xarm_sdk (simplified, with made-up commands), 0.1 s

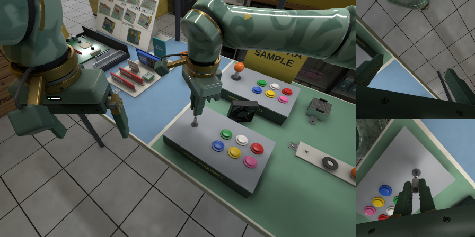R 477 -49 125, 0 0 -100, 94 34 0, 13. L 350 160 202, 0 0 -100, 0 100 0, 110. Base. Camera 165 0 464, 63 0 -77, 0 -100 0
right.set_servo_cartesian([476.9, -48.7, 125.0, 179.8, -0.2, 109.8])
right.set_gripper_position(101)
left.set_servo_cartesian([349.9, 160.0, 201.5, -179.9, 0.1, -179.8])
left.set_gripper_position(850)
base.move(0.0, 0.0, 0.0)

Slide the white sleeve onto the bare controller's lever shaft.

right.set_servo_cartesian([478.9, -49.7, 121.0, 179.8, -0.2, 109.8])
right.set_gripper_position(72)
left.set_servo_cartesian([349.9, 159.8, 201.5, -179.9, 0.2, -179.8])
